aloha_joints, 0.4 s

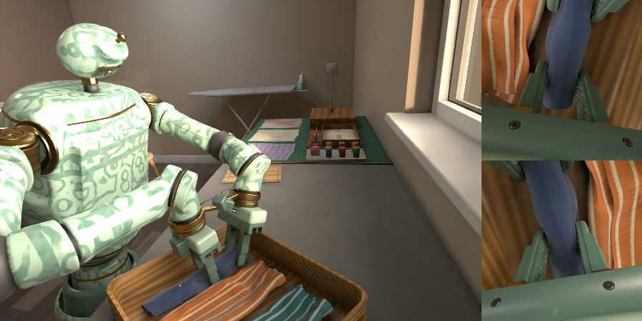R joints 85 49 -79 118 104 -100 41, 489 -180 23, 12 13 -98, 84 -54 3, 32. L joints 83 -5 -69 64 110 -106 -26, 527 -117 25, -16 -30 -94, -85 53 -3, 31. Torso joints 198. Base. Camera 753 -664 454, -31 89 -33, 95 30 -8
[1.451, -0.087, -1.204, 1.109, 1.922, -1.857, -0.449, 0.28, 1.486, 0.863, -1.379, 2.064, 1.811, -1.741, 0.711, 0.29, 0.198, 0.000, 0.000, 0.000]

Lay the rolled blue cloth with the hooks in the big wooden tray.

[1.451, -0.083, -1.205, 1.119, 1.924, -1.858, -0.442, 0.28, 1.487, 0.864, -1.380, 2.068, 1.810, -1.742, 0.717, 0.29, 0.198, 0.000, 0.000, 0.000]
